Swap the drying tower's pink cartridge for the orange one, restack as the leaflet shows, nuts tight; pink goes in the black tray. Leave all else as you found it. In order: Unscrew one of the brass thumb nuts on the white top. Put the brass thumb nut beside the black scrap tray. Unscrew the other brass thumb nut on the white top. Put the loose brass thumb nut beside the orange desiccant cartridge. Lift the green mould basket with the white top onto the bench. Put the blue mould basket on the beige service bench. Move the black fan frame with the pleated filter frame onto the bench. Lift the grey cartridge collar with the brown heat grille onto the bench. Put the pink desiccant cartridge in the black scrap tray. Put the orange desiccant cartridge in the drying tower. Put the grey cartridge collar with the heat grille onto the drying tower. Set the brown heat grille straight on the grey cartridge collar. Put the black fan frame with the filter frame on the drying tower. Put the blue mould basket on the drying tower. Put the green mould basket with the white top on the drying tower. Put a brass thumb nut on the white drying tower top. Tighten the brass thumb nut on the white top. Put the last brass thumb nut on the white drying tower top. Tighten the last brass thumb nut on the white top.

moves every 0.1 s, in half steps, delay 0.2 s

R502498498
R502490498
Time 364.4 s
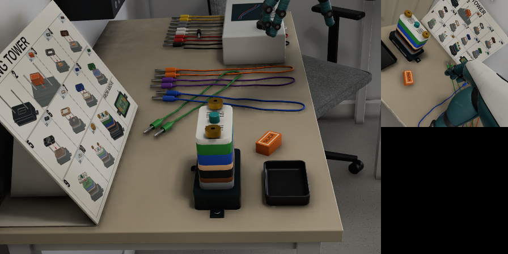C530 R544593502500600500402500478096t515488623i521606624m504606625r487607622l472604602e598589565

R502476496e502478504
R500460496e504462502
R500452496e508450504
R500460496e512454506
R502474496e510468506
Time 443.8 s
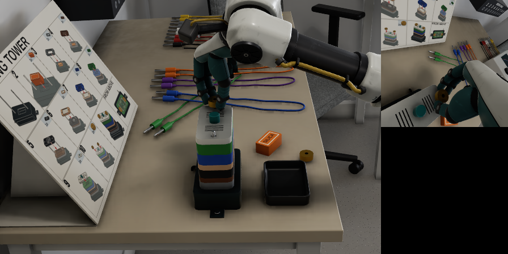C530 R501610465501600500434501575018t516531624i524564625m506564625r490540561l479540555e589597435

R502494500500380500500i499492498r500501498l500501498
R502494500498382500500
R502496500498382500500
R502496500498378500500t498513496m500494498r500501499l500500499
R502496500498378498500
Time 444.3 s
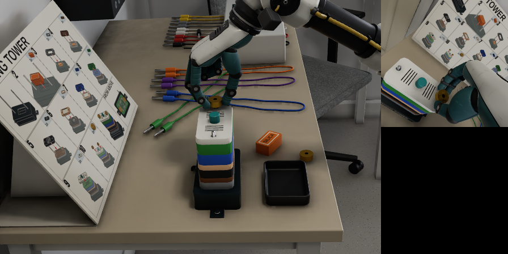C530 R501610465501600501400501493018t516531624i523564625m506564625r490540558l478541552e595596454

R500494500496392499500
R502494498496430501500r499501499
R502494498
hold
R502494498500500500500
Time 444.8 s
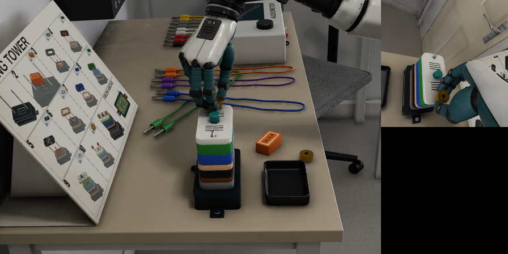C530 R501610465500600500444500417018t515531624i523564625m506564625r490541557l478541551e585582463

Rt499509498i500496499m500497499r500502499
Rt499508498r500501499
R502496498500498500500t499504499i500498500m500498500
R502496498500492500500t500501500i499500500m500500499r500499500
R502496498500516500500t500498500i499502500m500502500
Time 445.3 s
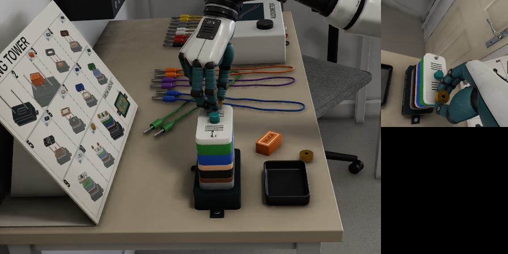C530 R501610465500600500446500416019t515530624i524564625m506564625r490543556l478542551e584581463

R503496497502562500500t500496500i500504500m500504500
R504498499502600500500t500495500i500506500m500505501r500499502l500499502
R505498497500614500500i500505500m500504500r500498506l500499503
R503496495500620502500r500499506
R501496494500620502500r500500503l501499505
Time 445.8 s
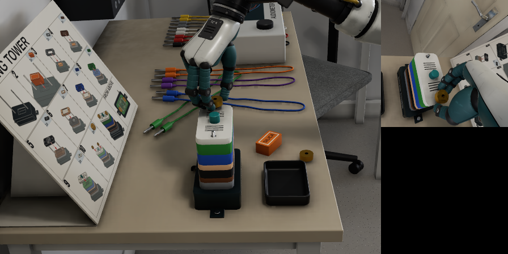C530 R501610465501600500421501439027t515526624i523568625m506568625r490542556l478541552e590588463

R501496494500618500500t500499500r500500502
R501498496500620498500r500500502l501499504
R501498496502624498500r500500502l500500502
R501498496502622498500r500500502
R501498496502622498500r500500502l500500501
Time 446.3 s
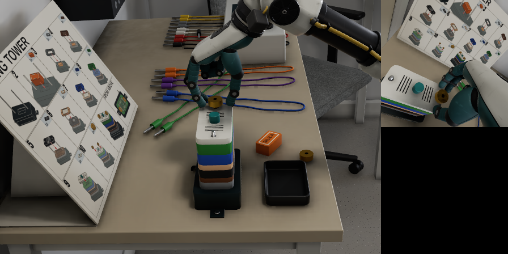C530 R501610465500600499406500535032t515523624i523571625m506570625r490540563l479539558e593598444

R499498496502624498500r500500502
R499496496503622497500t500505500i500495500m500495500
R500494498502616498500
R502494498502604500500t500505500i500495500m500495500
R503494497502572500500t500505500i500495500m500495500
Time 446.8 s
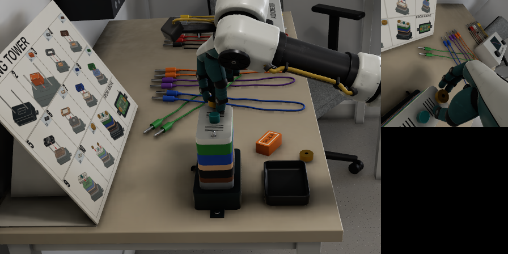C530 R500610464500600499492501600028t515525624i523568625m506568625r490540566l478539560e576585427

R503496497t500501500i500499500m500499500
R503496497500476500500t500505499i500498499m500497499r500500499l501500499
R503496497498430500500t501511496i499495498m500495497r500500497l501500497
R505498497498398500500t501516495i499492498m500492497
R503496497500384500500i499492498r500500497l501500497
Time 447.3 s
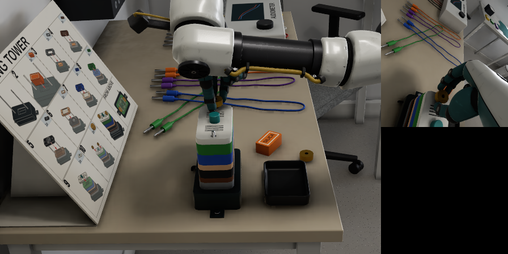C530 R500610465500600500521500598021t515529624i524565625m506565625r490540565l479539559e574582427

R504496499502378500500i499491498m500492497r500500497
R504496499502376502500l500500498
R504496499500376502500r500500497l500500498
R504496499500378500500l500500498
R502496500500378500500r500501497l500501498
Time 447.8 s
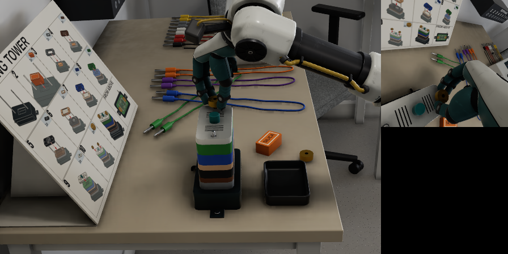C530 R501610465500600500430500571018t516531624i524565625m506564625r490540561l479539555e590598436

R502496500500380500500
R502496500498380500500
R502496500498378498500t499515495r500501498l500501498
R502496500498380498500
R502496500498380498500
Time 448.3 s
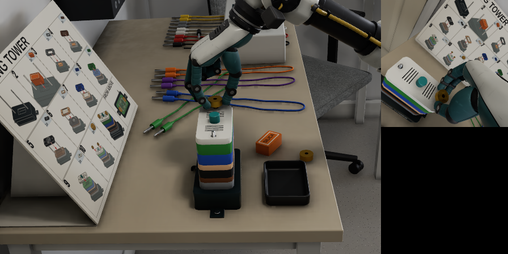C530 R501610465500600501401500487018t516531624i524564625m506564625r490541558l479540553e595595456

R502496498498398500500t500508498i499496499m500496499
R502496498498434500500t500501500i500499500m500499500r500500501l500500501
R503496497500490500500t500498500i500502500m500502500
R504496499500550500500t500497500i500504500m500505500
R504498499500594500500t500495500i500507500m500507500r500499502l500500501
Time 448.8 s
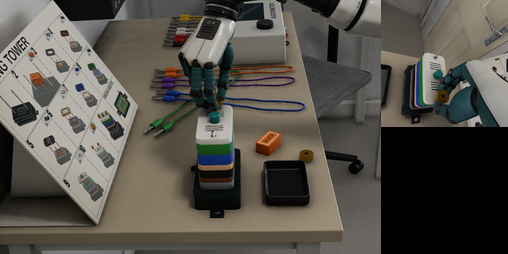C530 R500610465500600500446500416020t516529624i524564625m506564625r490542556l478541551e584581463

R503496497500614502500t500495500i500505500m500505500r500498503l500500503
R503496493500620502500t499497500m500502500r500499506l501498505
R501496494500620500500l500499503
R501498494500620500500
R499496496502622500500r500500502l500500502
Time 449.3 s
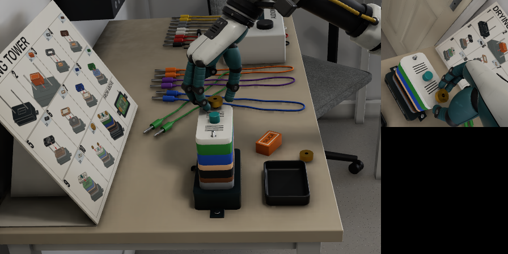C530 R501610465500600499402500480032t515523624i524571625m506571625r491540562l479540556e595596456

R502498498502624500500r500500502
R502496498502622498500r500500502l501499503
R501496496502624498500
R499496496502624498500
R499496496503620497500t500505500i500495500m500496500
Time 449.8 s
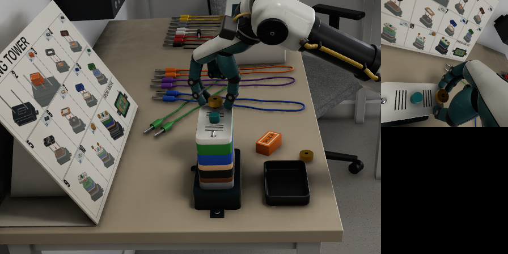C530 R501610465499600499425501567033t515523624i524571625m506571625r491540565l478540558e590597436

R500494498502616498500
R499494496502608498500i500495500m500496500
R502494498502582500500t500504500i500495500m500496500
R503494497502542500500t500504500i500495500m500496500
R505496497500486500500t500499500i500499500m500499500
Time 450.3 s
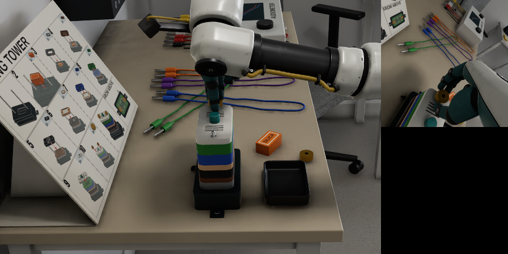C530 R500610465500600500523500597023t515528624i524566626m506567625r491540566l479539559e571578427

R503496497498436500500t500505499i499497499m500498499r499500499l500500499
R505496497500404500500t501512496i499494497m500495497r500500497l500500497
R503496497500386500500t501516495i499491497m500493497r500500497l501500497
R503496497500380500500r500500497
R504496499500378502500i498490498m500492498r500500497l501501498
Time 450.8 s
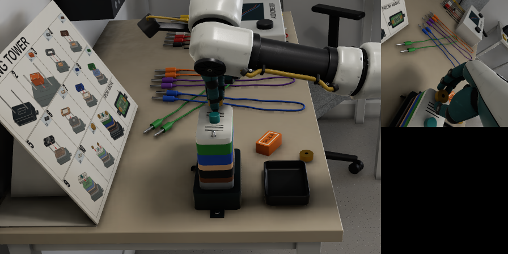C530 R501610465500600500489500599019t515531624i524564625m506565625r490540564l479539557e580590428

R504496499500378502500t502514496r500500497l500500498
R504496501500376502500i498490497r500500497l500500498
R502496500500378500500r500500497l500500498
R502496500500380500500
R502494500500382500500r500501498l500501498
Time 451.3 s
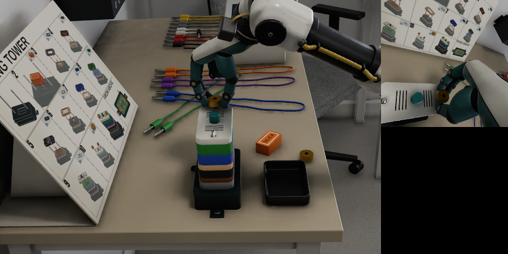C530 R501610465500600500409500540018t515531624i524564626m506565625r490540560l479539554e594598445

R502494500498378500500
R502492500498378500500
R502492502498380500500t503515495r499501499l500501499
R502490500498392500500
R502490500498430500500
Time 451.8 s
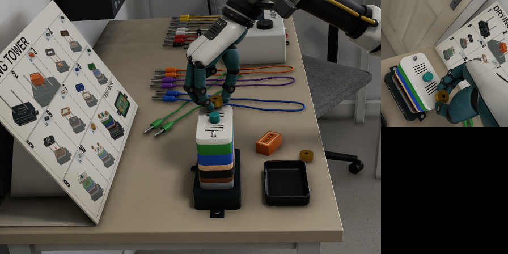C530 R501610465500600501412501452018t514531624i524563625m506564625r491541557l479540552e593591462

R502492498498464500500r500502499
hold
hold
hold
hold
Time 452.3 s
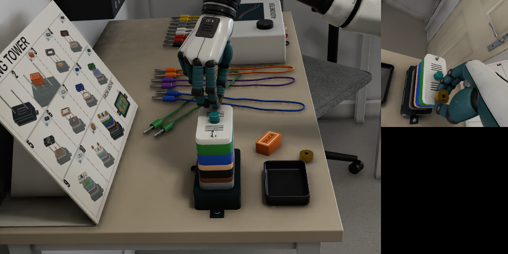C530 R501609465500600500450500413018t515531624i524563625m506564625r490543556l478541551e583580463

R502476500
R504458501500502500500
R506454509500514500500
R510468516500532500500
R515484530500554500500
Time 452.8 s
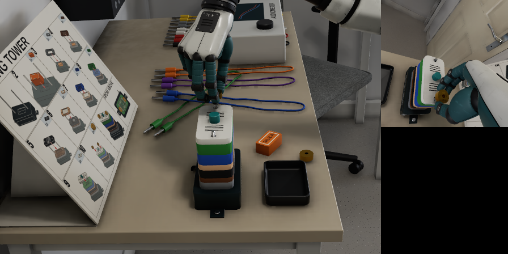C530 R501605466500600500449500414018t515531624i524563625m506564625r490543556l478541551e583579465

R519492541500570500500
R522498546500578500500
R520500547500580500500
R517510541500578500500
R516524535500572500500
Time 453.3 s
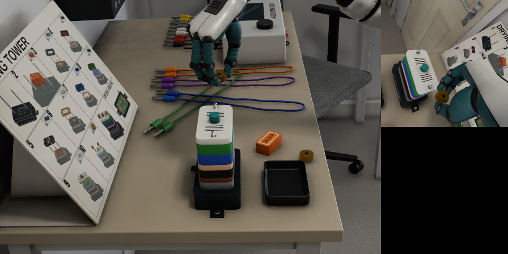C530 R504602475500600500413500451018t515531624i524563625m506564625r490543556l478541551e597586473

R511556524500546500500
R507584513502520500500
R503604503
R502604500
R503602497
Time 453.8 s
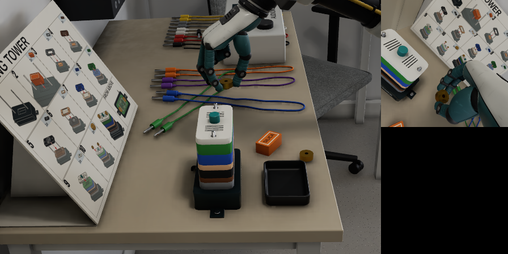C530 R507616482500600500401500490018t515531624i524563625m506564625r490543556l478541551e605593470

R503594497
R503574497
R502552498
R502536498
R502528498
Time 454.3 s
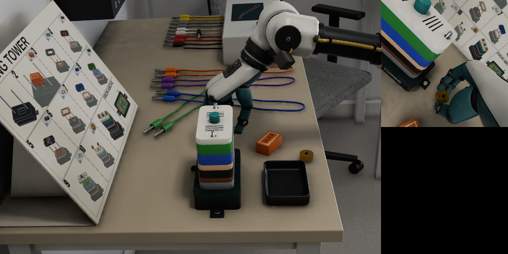C530 R507638482500600500401500490018t515531624i524563625m506564625r490543556l478541551e607598465

R502516498
hold
hold
hold
hold
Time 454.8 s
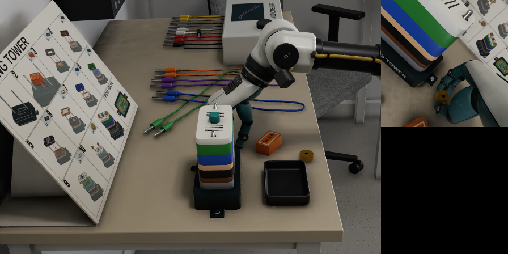C530 R507644482500600500401500490018t515530624i524563625m506564625r490543556l478541551e607599463

hold
R502494500
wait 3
Rt502508498i499496499m500497499
Rt499500500i500499500m500499500
Rt500498500i500502500m500502500
Rt500496500i500504500m500504500
Rt500491500i500511500m500510500r500499502l500499502
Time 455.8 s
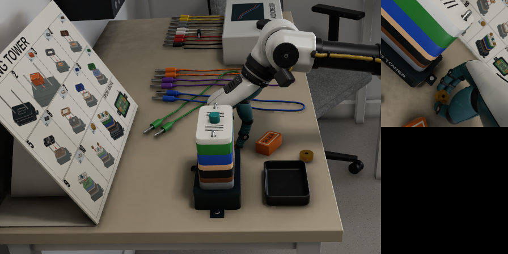C530 R507644482500600500401500490021t515528624i524564626m506565625r490543556l478541551e607599464

Rt500491500r500497503l501497503
Rt500494500i500506500r500498506l500498505
Rt500498500r500499504
Rl500500502
Rr500500502l501500502
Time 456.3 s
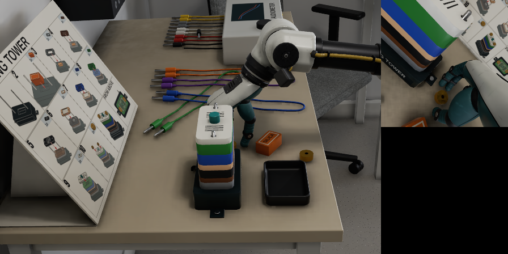C530 R507644482500600500401500490040t515519624i524575626m506575625r490540561l478539555e607599464

Rr500500502
Rr500500502l501500502
R502482498r500500502l500500502
R502460498r500500502
R502434498r500500502
R502414498
R502402498
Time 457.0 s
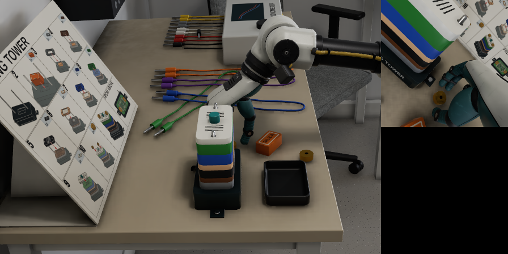C530 R507641482500600500401500490040t515519624i524575626m506575625r490540565l478539559e607598464

R502400498
R502398498
R502400498
R499402488500502500500t500488500i500512500m500512500
R494408471500504500500t500486500i500514500m500514500
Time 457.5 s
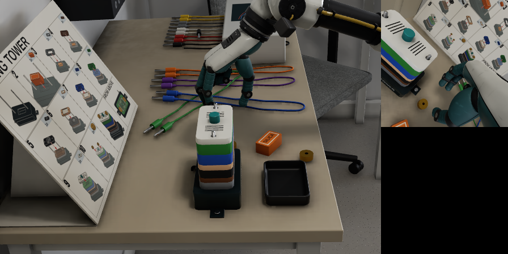C530 R507617482500600501401500490040t515519624i524575626m506575625r490540566l478539559e605592472

R486432444500510500500
R477460413500516500500
R473488393500522498500
R472500387500524498500
R478518405500520500500
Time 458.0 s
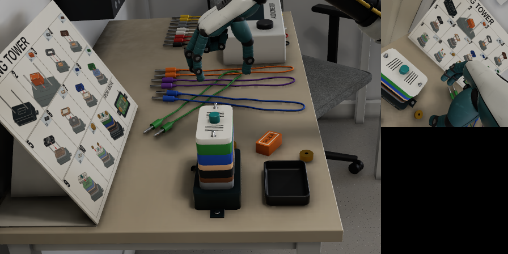C530 R504601470500600500400500498068t515506624i524588626m506588625r490540566l478539559e594594457

R486544434
R495562468500504500500
R500564490
R502552498
R502540498
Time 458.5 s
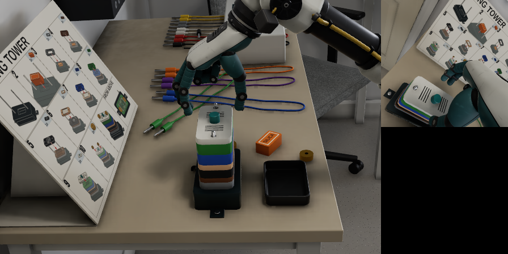C530 R499610453500600500400500510068t515505624i524589626m506589625r490540566l478539559e593599439

R503524495t500507500i500489500m500488500
R503510495
Ri500491500m500495500
Rt501500500i499500499m500499499
Rt501508500i499497500m500496499r500500499
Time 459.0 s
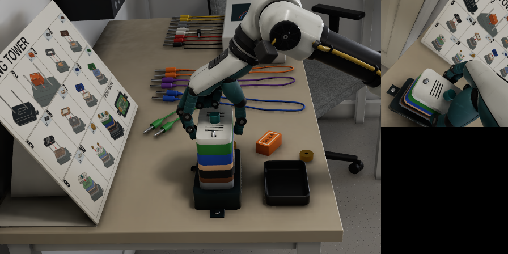C530 R499618453500600500400500509055t515510624i524580626m506580626r490540566l478539559e595601438

Rt501516499i499493499m500491498r500500497l501501498
Rt501521498i499489499m500489498
Rr500500497l501501497
Rt501521497i499488499m499488498r500500497
Rr500500497l500500498
Rr500500497l500500498
